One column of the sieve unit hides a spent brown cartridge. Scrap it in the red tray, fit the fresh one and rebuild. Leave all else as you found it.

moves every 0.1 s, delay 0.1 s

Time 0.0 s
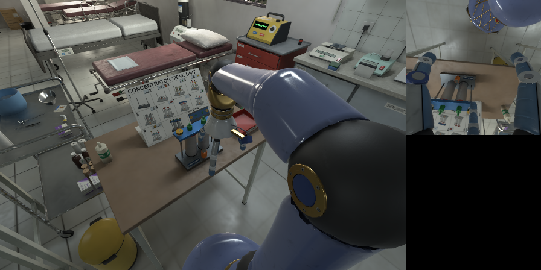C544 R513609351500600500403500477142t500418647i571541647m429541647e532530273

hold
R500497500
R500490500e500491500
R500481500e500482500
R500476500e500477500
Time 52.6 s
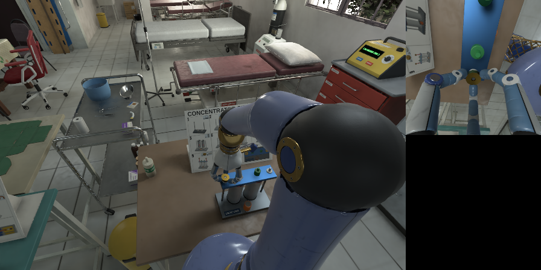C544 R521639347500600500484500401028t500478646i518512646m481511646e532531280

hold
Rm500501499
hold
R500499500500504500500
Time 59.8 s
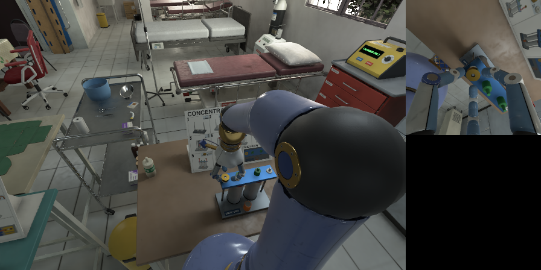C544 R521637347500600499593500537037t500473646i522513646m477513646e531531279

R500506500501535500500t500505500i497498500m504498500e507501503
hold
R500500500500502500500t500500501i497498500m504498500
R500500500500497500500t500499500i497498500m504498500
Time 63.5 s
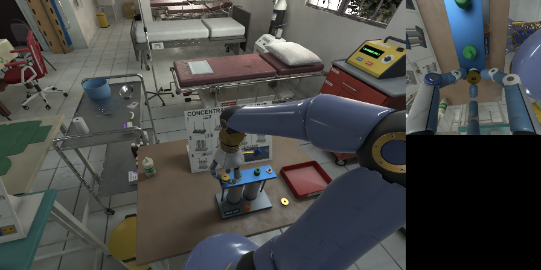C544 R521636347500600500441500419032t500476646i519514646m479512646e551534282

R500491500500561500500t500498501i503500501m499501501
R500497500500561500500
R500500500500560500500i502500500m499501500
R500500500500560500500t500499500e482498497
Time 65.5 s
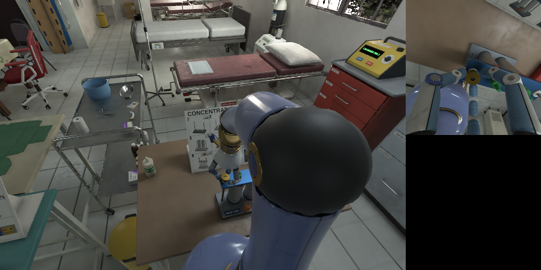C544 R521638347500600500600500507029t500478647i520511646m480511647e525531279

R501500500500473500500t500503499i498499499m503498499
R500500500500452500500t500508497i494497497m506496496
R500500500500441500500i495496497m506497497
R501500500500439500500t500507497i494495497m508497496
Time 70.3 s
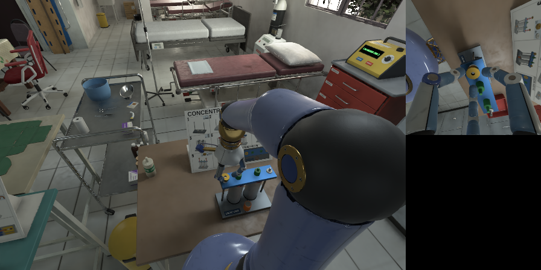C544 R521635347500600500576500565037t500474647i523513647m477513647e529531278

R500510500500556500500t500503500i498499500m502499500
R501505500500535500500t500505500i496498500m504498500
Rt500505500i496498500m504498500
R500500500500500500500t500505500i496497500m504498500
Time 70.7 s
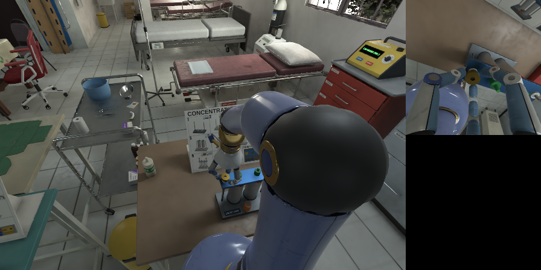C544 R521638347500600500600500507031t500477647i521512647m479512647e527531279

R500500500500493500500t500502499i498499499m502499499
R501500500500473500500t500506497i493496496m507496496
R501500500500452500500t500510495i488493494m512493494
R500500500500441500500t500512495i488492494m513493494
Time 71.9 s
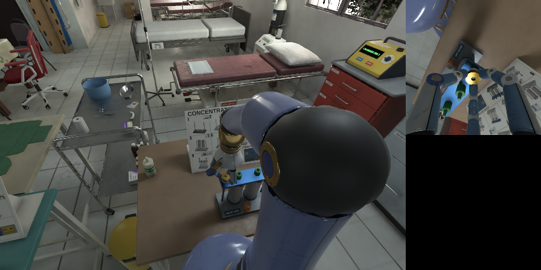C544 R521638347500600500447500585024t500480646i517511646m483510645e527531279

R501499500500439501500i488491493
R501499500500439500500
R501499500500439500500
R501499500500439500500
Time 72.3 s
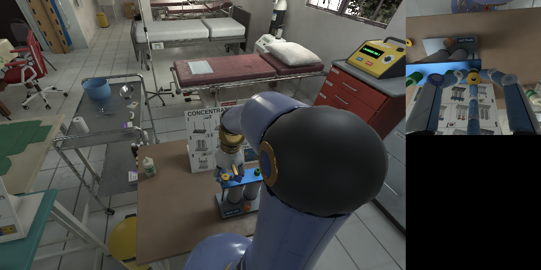C544 R521638347500600500401500512024t500480646i517511646m483510646e527531279

R501500500500439500500
R501499500500439500500
R501499500500440500500t500509496i489490494m512492494
R501499500500439500500
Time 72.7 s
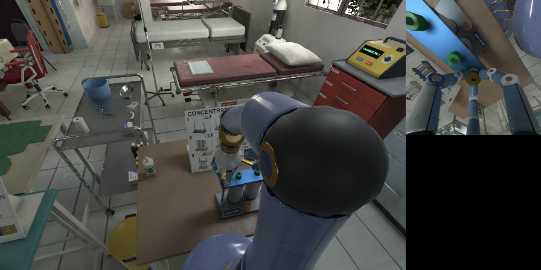C544 R521638347500600500428500430024t500480646i517511645m482510646e527531279

R501499500500443500500
R501498501500464500500
R500496501500486500500
hold
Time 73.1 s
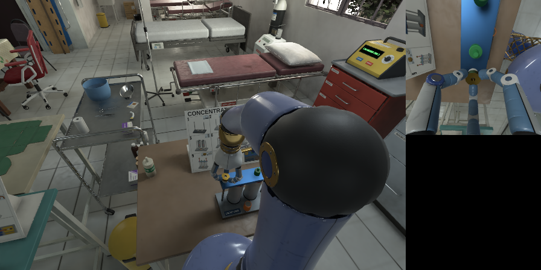C544 R521637347500600500486500401024t500480646i517510645m482510646e528531279

hold
hold
R501491500
R500483501500502500500t500510495i490491494
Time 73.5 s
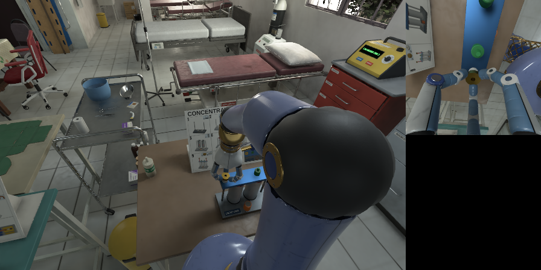C544 R521636347500600500487500401024t500480646i517510645m483510646e530531278

R495481505500512500500
R487486509500524500500
R480498513500537499500
R477510516500545500500e450506516
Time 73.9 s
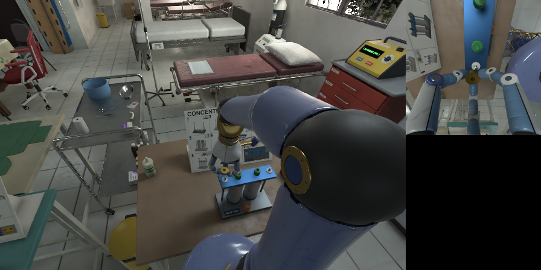C544 R517630350500600500463500407024t500479646i517509645m483510646e526531279

R475515518500549500500e445511519
R476517519500551500500e448515519
R477518517501550500500
R479520515501550500500
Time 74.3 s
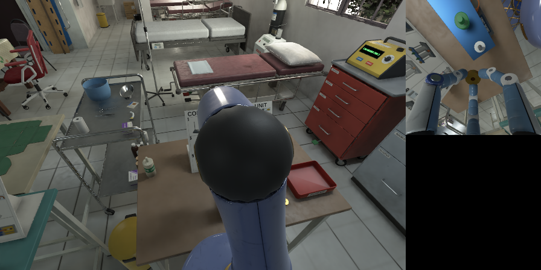C544 R507636357501600499411500455024t500479646i517509645m483510646e504537286

R481522514501550500500
R484525512501547501500
R486534511501531501500
R488543509500514501500
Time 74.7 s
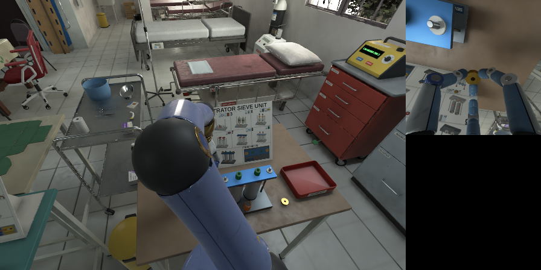C544 R499647363500600500403500522024t500479646i518509645m483510646e487547293

R492549506
R496550503m510492494
R499548501
R500544500
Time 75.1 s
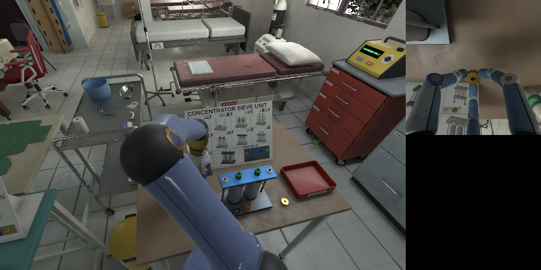C544 R496668365500600499404500529024t500479646i517509645m483509645e480558304

R501534499e488520513
R501522499501499500500
R500511499
hold
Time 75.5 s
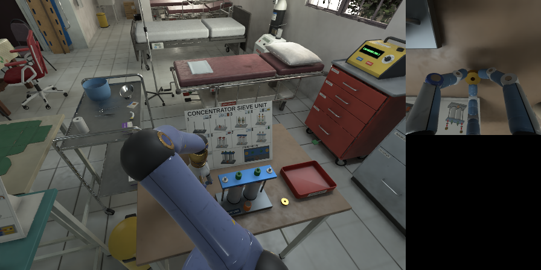C544 R496681365500600500404500528024t500479646i517509645m483509645e476564308

hold
hold
hold
R500501500
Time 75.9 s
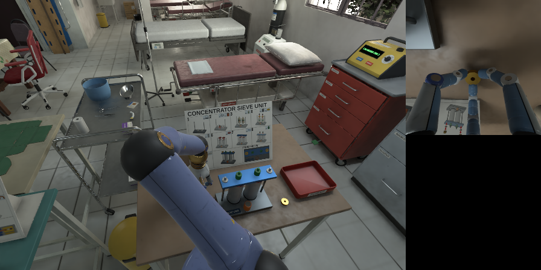C544 R496681365500600500404500528024t500479646i517509645m483509645e476564308

R500502500e495505499
R500503500e492508499
R500503500e493507499
R501503500e496505500
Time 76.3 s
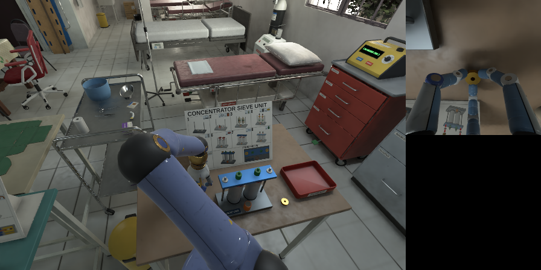C544 R496682365500600500404500528024t500479646i517509645m483509645e474567308

R500503500
R500503500
R500503500
R500503500
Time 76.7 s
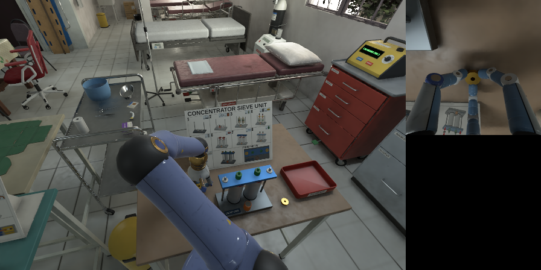C544 R496683365500600500404500528024t500479646i517509645m483509645e474568308

R500499500
R500499500
hold
hold
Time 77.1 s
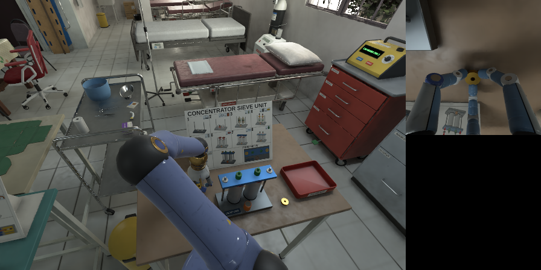C544 R496683365500600500404500528024t500479646i517509645m483509645e474568308

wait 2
Rt500508497i493495497m507495497
R500500500500499500500t500502499i498498499m502498499
Rt500499500i501500500m499500500
R500499500500499500500t500499500i501500500m499501500
R501499500500499500500t500498500i501501500m499501500
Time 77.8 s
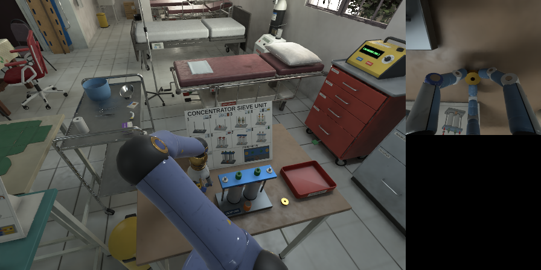C544 R496683365500600500404500527027t500477646i519510646m482509646e474568308

R501498500500499500500t500498500i502501500m498501500
R500491500t500495500i505503500m495503500
R500480500t500495500i506504500m494504500
R500466500m495503501
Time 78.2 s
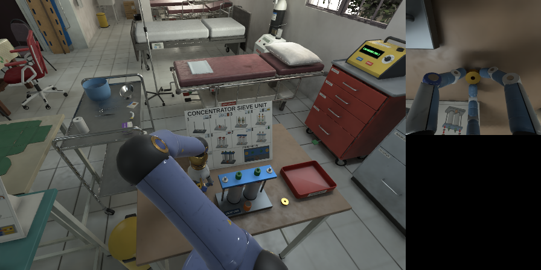C544 R496681365500600500403500526035t500473646i522512646m478512646e474565306

R500456500i503502501m497502501
R500450500
R500446500t500499500m499501500
R502446500i500501500
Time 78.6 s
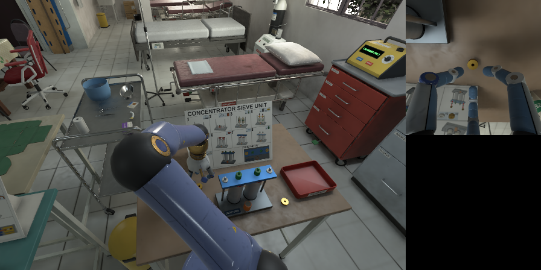C544 R496661365500600500403500526043t500471646i526514647m474514646e478555297

R505447499t500498500i501501500m498501500
R513449498499503500500i501501500
R522454496499509500500t500497500i503502500m497502500
R532463494500521500500t500492500i507504500m493504500
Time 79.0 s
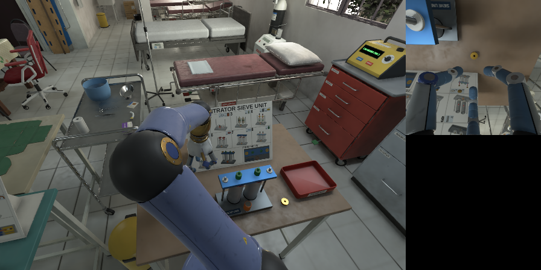C544 R500639364499600500404499529046t500469646i527515647m473515646e485547289

R540472492500533499500t500497500i503502500m498502500
R546481491499538499500t500494500i505503500m495503500e500501502
R551486490499538500500t500497500i503502500m498502500e499503508
R553489490499537500500t500492500i507504500m493504500
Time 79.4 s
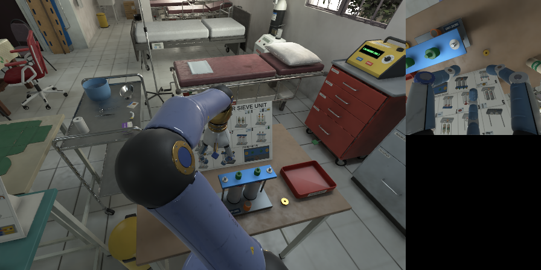C544 R517628361500600501427499569059t500462646i532519647m468519647e487546289

R552492490499536499500t500498500i502502500m498501500
R544503491499531499500t500494500i506503500m494503500
R535514493500525499500t500490500i509505500m491505500
R521519496500515499500t500486500i513507500m487508500e498508517
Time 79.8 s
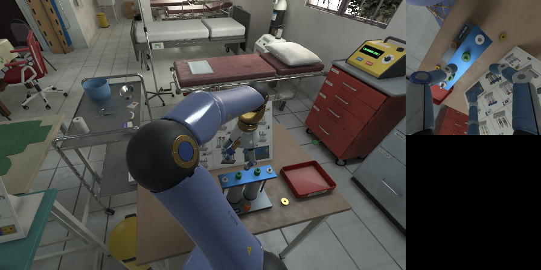C544 R537628357499600500468500595072t500456646i538522647m462522647e489547296

R509518498m490506500
R502511500
hold
R500500500
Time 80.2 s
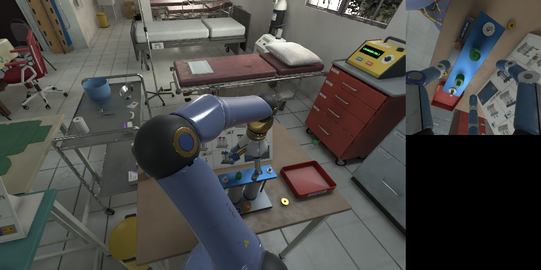C544 R541634357500600500477500597097t500444646i549528647m451528647e488549299

hold
R500501500
R501505499
R501511499
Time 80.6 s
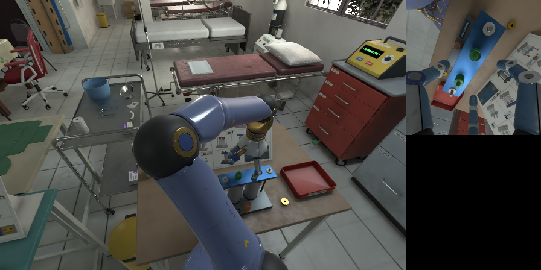C544 R541635356500600500477500597097t500444646i549528647m451528647e488549300

R501517500
R501521500
R500519500
R500514500
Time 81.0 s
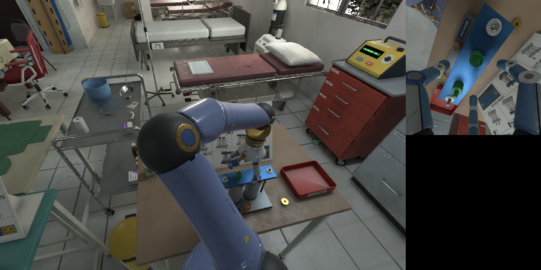C544 R542643356500600500477500597097t500444646i549528647m451528647e489550303

R500507499
hold
hold
Rt500504500i498499500m502499500
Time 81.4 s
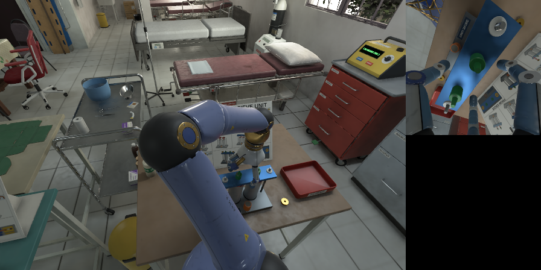C544 R542645356500600500476500597097t500444646i549528647m451528647e489551303

Rt500510500i493496500m507496500
Rt500513500i490494500m510494500
Rt500501500i494497500m506497500
R500500501t500501500
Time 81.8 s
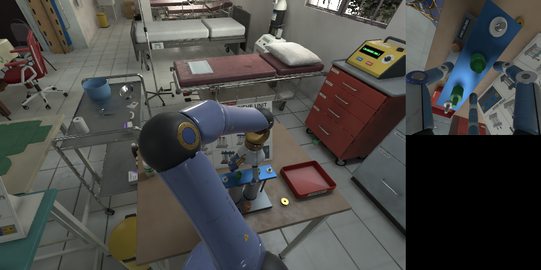C544 R542645356500600500476500597080t500451647i541524647m459524647e489551303

Rt500507499i493496499m507496499
Rt500514498i486492497m514492497
Rt500514498i486492497m514492497
Rt500521497i485491496m515491496
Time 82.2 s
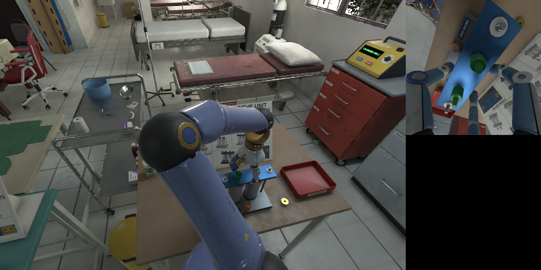C544 R542645356500600500476500597065t500452646i531520645m469520645e489551304

Ri491491498m509491498
Rt500520497i495492499m505491499
Rt500520496i497490498m503490498
Ri496489498m503489498
Rt500521496i497489498m503488498
hold
Ri498488498m502488498
hold
R500498501
R500491501
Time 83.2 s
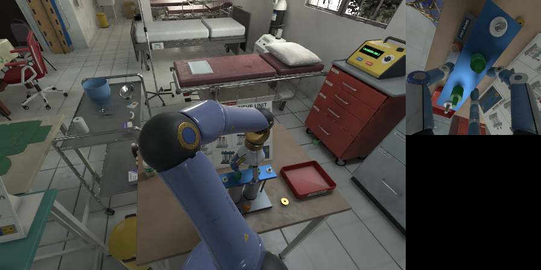C544 R542644356500600500476500597060t500453647i527519645m473519645e489551303

R500482501i499488498m501488498e498498493
R499468501e498496489
R495461502i500488498m500487498e499494486
R483469508e494498488
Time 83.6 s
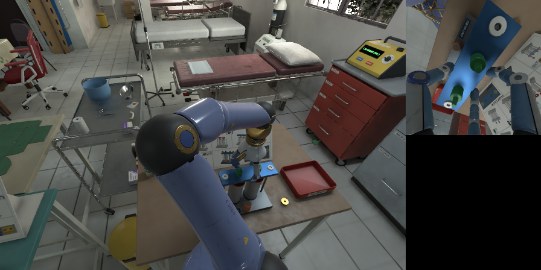C544 R542635356500600500477500597060t500452647i528519645m473519645e488549299

R469486514e488505493
R460505518e483512499
R459516518e482515503
R459521517
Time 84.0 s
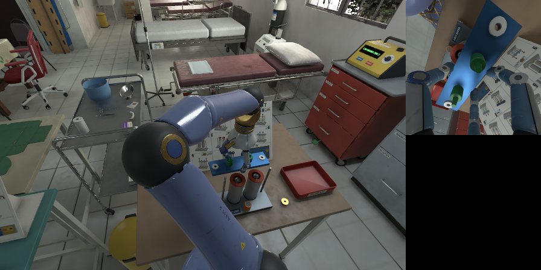C544 R528632362500600500477500597060t500452647i528519645m472519645e481553298

R458524515
R457526509
R457527503
R458526494
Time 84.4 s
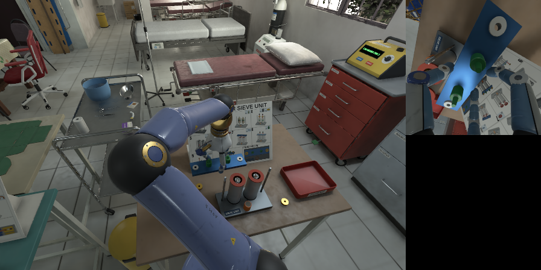C544 R510643367501600500477500597060t500452647i528519645m472519645e474560297

R460527487e480514482
R462526479
R465525473
R468524468
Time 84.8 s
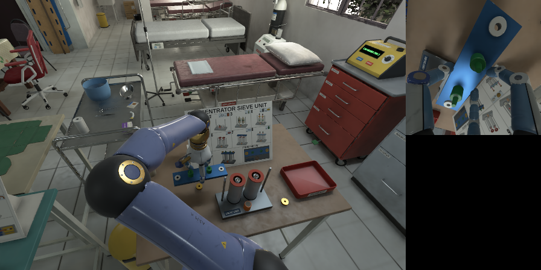C544 R493655361500600500477500597060t500452647i528519645m472519645e466565287

R471524466i501487498m499487498
R472525467
R474527469
R480532477
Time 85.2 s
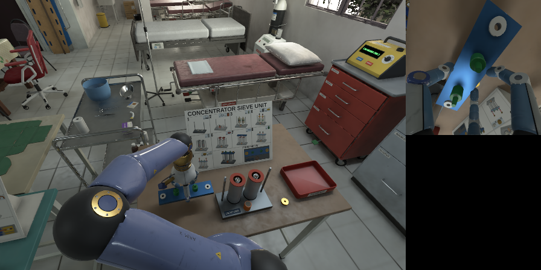C544 R481666347500600501477500597061t500452647i528519645m472519645e461568275

R488536485
R495530493
R499520498e493513505
R500509500
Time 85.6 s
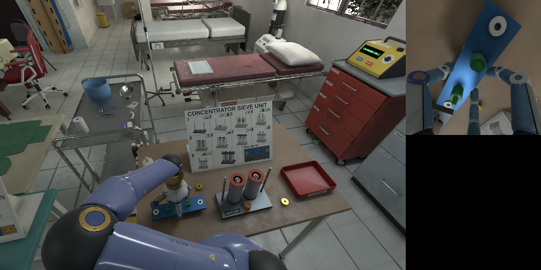C544 R476680341500600500477500597061t500452647i528518645m472519645e458574275

hold
hold
hold
hold
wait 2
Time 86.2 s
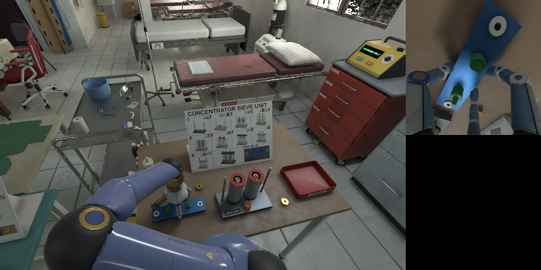C544 R476682341500600500477500597061t500452647i528518645m472519645e457575276

R500500500
R500502500
R501502500
R501502500
R500502499
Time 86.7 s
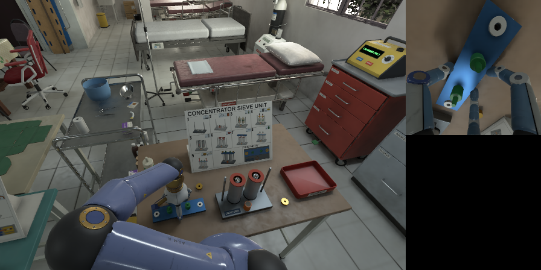C544 R476683341500600500477500597061t500452647i528518645m472519645e457576276

R500502500
R500502500
R500502500
R500499500
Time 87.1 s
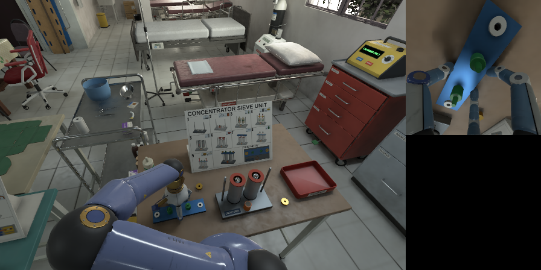C544 R476684341500600500477500597061t500452647i528518645m472519645e457577277

hold
hold
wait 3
Rt500517497i498495499m502495499
R500499499500499500500t500506500i500497500m500497500
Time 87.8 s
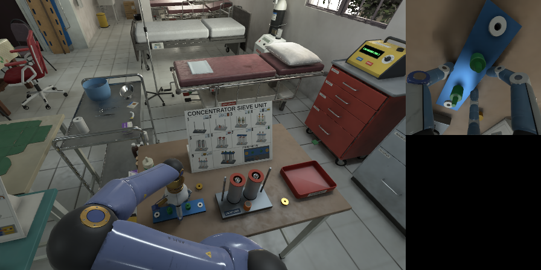C544 R476684341500600500476500597061t500452647i528519645m472519645e457576277

Rt500499500i501500500m499500500
R500499500500499500500t500498500
R500499500500499500500t500498500i502500500m498500500
R500499500500499500500t500498500i503500500m497500500
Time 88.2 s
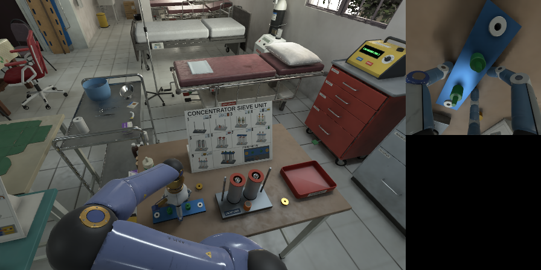C544 R476684341500600500475500597064t500450647i529520645m471520645e457576277

R500499500500498500500t500495500i508503500m492503500
R500498500t500490500i519508501m483508501
R500490500t500490500i521509501m483508501
R500480500t500495500i513506501
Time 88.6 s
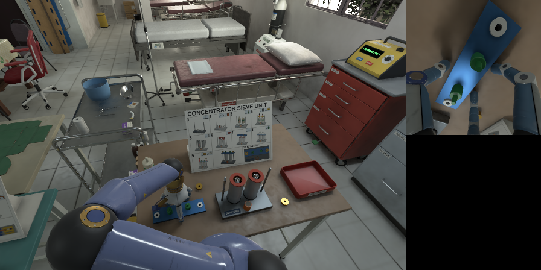C544 R476682341500600500473500596093t500440647i545527647m457527646e457575276

R501466500t500501500i504502500m494502500
R501454500t500504500
R502447500
R505446500m500499500
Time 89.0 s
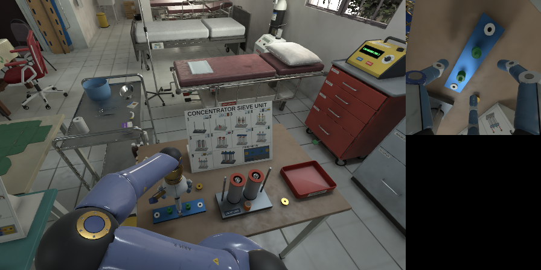C544 R476664341500600500473500596098t500442647i549529647m451528646e463565270

R513448502t500501500i499499500m500499500e516480487
R523451503t500502500i498498500m503499500e516482493
R535461505i497498500m503499500e516482501
R545470506500501499500t500506500i492495500m509495500e516482509
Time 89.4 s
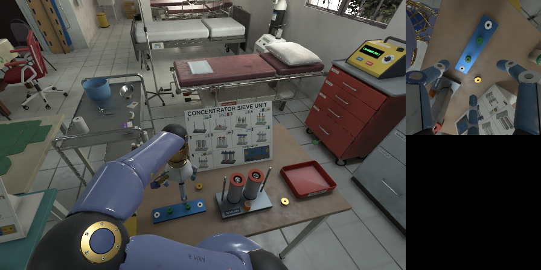C544 R485644343499600501473499596094t500444647i548527647m453527646e470556267

R551479507t500503500i497498500m503498500e516484515
R553485507499501499500t500502500i497498500m503498500e516486520
R555487507t500502500e517487523
R555487508500501499500t500503500i497498500m503499500e518487523
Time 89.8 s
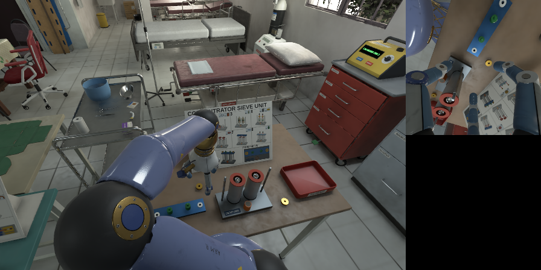C544 R507637345499600500474500597085t500448647i543525647m457525646e478550274

R555488508t500504500e520487524
R555488507500501499500t500505500i496498500m504498500e522488524
R553488507t500505500e524489524
R550489507500501499500t500503500i496498500m504497500e523491522
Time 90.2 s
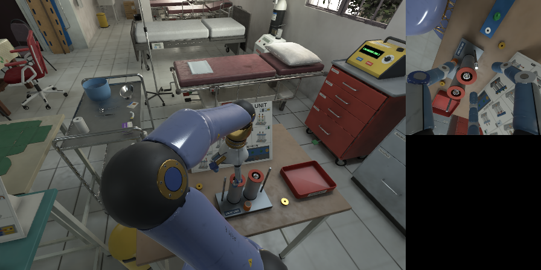C544 R530632349499600500475500597076t500454647i540523647m461523646e488544284

R539491505500501499500t500508498i490494498m510494498
R526494503t500503500i497498500m503498500
R512497502t500499500i502501500m498501500
Rt500498501m495503501
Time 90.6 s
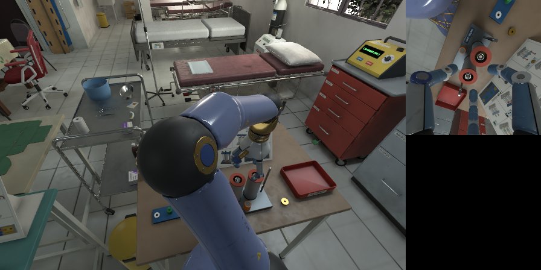C544 R542629350499600500476500597066t500458647i535520646m466520646e494542289

Rt500499500
hold
R502501500
R506504503500502500500
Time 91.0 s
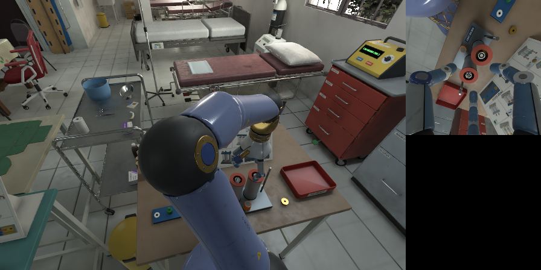C544 R542629350500600500476500597071t500457647i538521646m462522647e494542290

R511507505500504500500
R517513508500506500500
R521520510500507500500e507507527
R518527509500506500500e505509528
